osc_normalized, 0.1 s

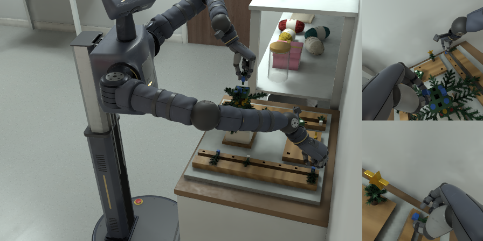R 754 -156 77, 2 14 -99, 99 -15 0, 16, tips 15 25 124, 15 69 125, 7 44 74, -10 40 66, -22 39 59. L 476 68 299, -3 -25 -97, -99 13 0, 1, tips 15 -36 124, 16 -59 125, 6 -45 63, -10 -42 56, -22 -42 51. Base. Camera 559 -1404 1100, -19 81 -56, 98 19 -5

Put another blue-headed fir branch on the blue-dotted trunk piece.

[0.000, 0.000, 0.000, 0.000, 0.000, 0.000, 0.66, 0.000, 0.000, 0.000, 0.000, 0.000, 0.000, 0.000, 0.000, 0.000, 0.000, 0.000, 0.000, 0.000, 0.000, 0.000, 0.001, 0.004, -0.007, 0.000, 0.000, 0.000, 1.00, 0.000, 0.000, 0.000, 0.000, 0.000, 0.000, 0.000, 0.000, 0.000, 0.000, 0.000, 0.000, 0.000, 0.000, 0.000, 0.000, 0.000, 0.000]
